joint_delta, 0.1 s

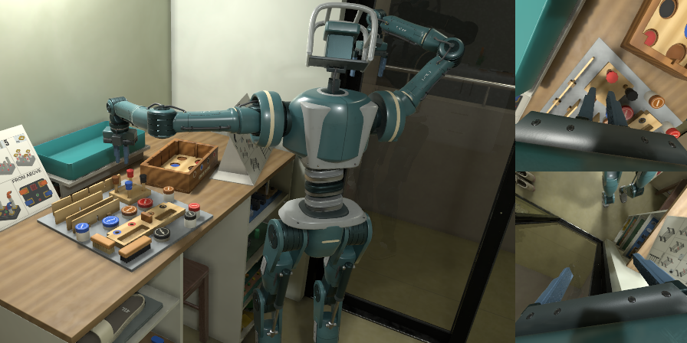R joints -7 132 43 106 -39 102 -139, 318 -268 472, 0 0 -100, 0 100 0, 110. L joints 81 98 -89 75 -85 81 -40, 307 668 146, 5 -1 -100, -30 -95 0, 21. Torso joints 490. Base. Camera -1299 623 869, 87 -26 -43, -25 -97 7

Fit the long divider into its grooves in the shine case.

L490465499409507505343500 B500500500
